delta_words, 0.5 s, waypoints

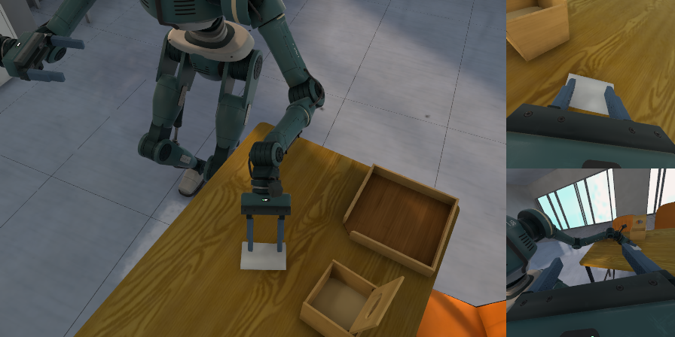R -417 558 781, 99 7 -10, -10 2 -99, 110. L 29 829 456, -1 63 -78, -100 1 2, 55. Camera 1618, 0 77 64, 100 0 0

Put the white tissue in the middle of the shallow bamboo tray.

L left 2 down 21 near 1
